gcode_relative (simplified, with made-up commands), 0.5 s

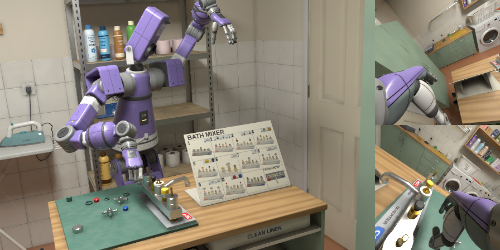R 449 -320 110, 0 -1 -100, 92 -40 0, 22, tips 16 21 107, 17 73 107, 6 43 74, -10 40 66. L 348 279 616, 0 0 -100, -100 0 0, 96, tips 15 12 123, 21 -106 124, 4 -106 125, -13 -107 122. Base. Camera 1736 -1105 704, -75 62 -24, 65 76 -7

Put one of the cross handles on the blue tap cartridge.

T1 G91 G1 X-71.5 Y-33.1 Z-54.2 A-0.1 B-0.1 C19.1 S20.2
T1 M100 (thumb) 0.2 1.4 -0.9
T1 M100 (index) 0.3 -2.0 -0.4
T1 M100 (middle) -0.1 0.1 -0.2
